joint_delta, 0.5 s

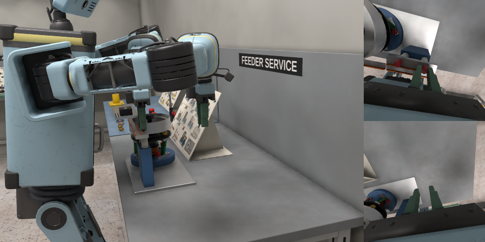R joints 104 46 -91 114 -84 92 68, 400 -201 235, -1 0 -100, -1 -100 0, 25. L joints 113 -5 -96 111 102 -78 -66, 228 -97 221, -1 0 -100, 0 -100 0, 15. Torso joints 515. Base. Camera 101 -1165 494, 23 94 -24, 97 -25 -6

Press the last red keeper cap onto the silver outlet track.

R500500500500500500499500 L491497489500487508502485
